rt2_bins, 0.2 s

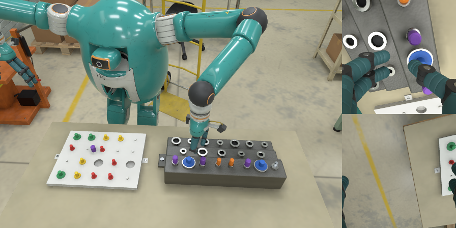R 340 -285 276, 0 0 -100, 0 100 0, 126, tips 0 -75 146, 12 74 147, -12 74 147. L 394 416 151, -4 2 -100, 98 -18 -4, 23, tips 0 20 146, 12 -19 147, -12 -19 146. Base. Camera 960 456 830, -71 -17 -69, -23 97 0

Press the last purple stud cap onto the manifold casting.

0 128 128 128 128 128 128 0 128 128 128 128 128 128 128 128 128 130 89 128 128 129 133 209 128 128 128 128 128 128 128 128 128 128 128 128
